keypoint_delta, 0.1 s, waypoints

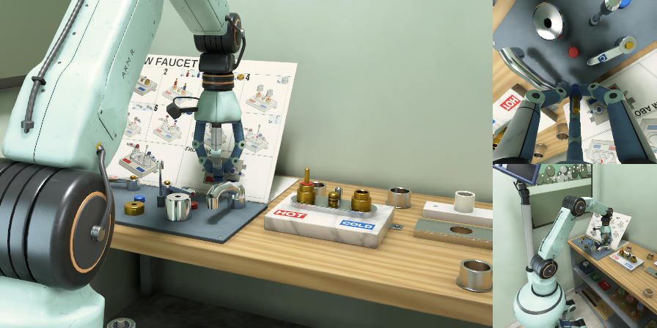R -49 313 1121, 0 100 -1, 3 1 100, 14, tips 0 -13 146, 14 7 146, -13 8 145. Base. Camera 387, 0 26 96, 100 -1 0

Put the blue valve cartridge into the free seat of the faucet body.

R580430470503500514497500486t500517490i477487485m522488486 B500500500
